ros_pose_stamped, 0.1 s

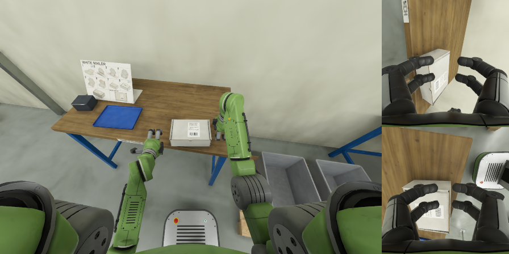R 516 -155 150, 15 1 -99, -99 0 -15, 23, tips 18 -20 131, 18 20 131, -18 20 130, -18 -20 131. L 473 170 169, 87 0 -50, 50 0 87, 39, tips 19 28 131, 18 -27 131, -18 -28 131, -18 27 131. Base. Head 0 52. Camera 107 0 728, 62 0 -79, 0 -100 0
right_pose: {position: {x: 0.5159, y: -0.1550, z: 0.1496}, orientation: {x: -0.705, y: 0.706, z: -0.050, w: 0.054}}
right_gripper: {position: 0.0233}
right_thumb: {thumb_x: 0.0184, thumb_y: -0.0198, thumb_z: 0.1308}
right_index: {index_x: 0.0184, index_y: 0.0196, index_z: 0.1309}
right_middle: {middle_x: -0.0184, middle_y: 0.0197, middle_z: 0.1305}
right_ring: {ring_x: -0.0184, ring_y: -0.0201, ring_z: 0.1307}
left_pose: {position: {x: 0.4728, y: 0.1701, z: 0.1689}, orientation: {x: 0.612, y: 0.611, z: 0.354, w: 0.355}}
left_gripper: {position: 0.0392}
left_thumb: {thumb_x: 0.0185, thumb_y: 0.0278, thumb_z: 0.1307}
left_index: {index_x: 0.0184, index_y: -0.0274, index_z: 0.1309}
left_middle: {middle_x: -0.0184, middle_y: -0.0278, middle_z: 0.1308}
left_ring: {ring_x: -0.0184, ring_y: 0.0274, ring_z: 0.1308}
base: {forward: 0.0000, left: 0.0000, turn_left: 0.000}
head: {pan: 0.000, tilt: 0.907}

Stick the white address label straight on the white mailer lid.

right_pose: {position: {x: 0.5073, y: -0.1987, z: 0.1593}, orientation: {x: -0.705, y: 0.706, z: -0.049, w: 0.050}}
right_gripper: {position: 0.0342}
right_thumb: {thumb_x: 0.0184, thumb_y: -0.0264, thumb_z: 0.1308}
right_index: {index_x: 0.0184, index_y: 0.0267, index_z: 0.1309}
right_middle: {middle_x: -0.0184, middle_y: 0.0264, middle_z: 0.1305}
right_ring: {ring_x: -0.0184, ring_y: -0.0267, ring_z: 0.1307}
left_pose: {position: {x: 0.4728, y: 0.1701, z: 0.1689}, orientation: {x: 0.612, y: 0.612, z: 0.355, w: 0.354}}
left_gripper: {position: 0.0393}
left_thumb: {thumb_x: 0.0185, thumb_y: 0.0279, thumb_z: 0.1307}
left_index: {index_x: 0.0184, index_y: -0.0275, index_z: 0.1308}
left_middle: {middle_x: -0.0184, middle_y: -0.0277, middle_z: 0.1307}
left_ring: {ring_x: -0.0184, ring_y: 0.0276, ring_z: 0.1307}
